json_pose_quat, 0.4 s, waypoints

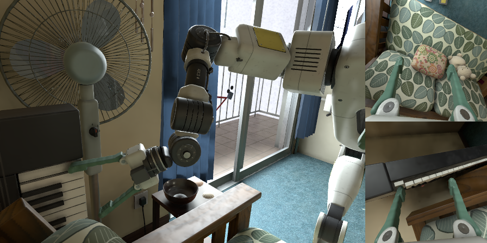R 792 -617 734, 63 -65 -42, -29 30 -91, 124. L 591 -41 932, 0 0 -100, 0 100 0, 124. Camera 1110 -144 1089, -79 -53 -31, -57 82 4
{"right": {"position": [0.792, -0.617, 0.734], "rotation": [0.201, -0.316, 0.781, -0.500], "gripper": 0.124}, "left": {"position": [0.591, -0.041, 0.932], "rotation": [0.000, 0.000, 1.000, -0.001], "gripper": 0.124}}

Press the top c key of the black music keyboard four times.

{"right": {"position": [0.796, -0.604, 0.734], "rotation": [0.199, -0.313, 0.784, -0.497]}, "left": {"position": [0.590, -0.042, 0.932]}}
